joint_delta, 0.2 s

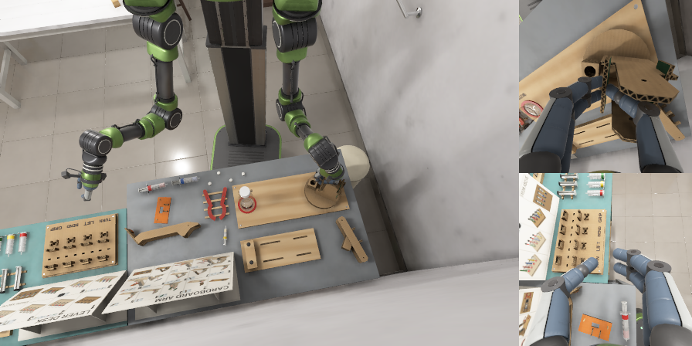R joints 28 15 118 9 -79 120, 560 -522 1059, 22 -60 -77, -94 -34 0, 21, tips 0 -20 146, 12 19 147, -12 19 146. L joints 20 1 123 -26 -98 -142, 429 391 939, -3 -7 -100, 37 93 -8, 0, tips 0 7 145, 12 -9 146, -12 -10 146. Torso joints 637. Base. Camera 864 163 2096, -37 -3 -93, -6 100 -1

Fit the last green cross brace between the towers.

R500500500500501500501t500500500i500500500m500500500 L504507487505490500500t500473484i500523488m500524487 B500500500
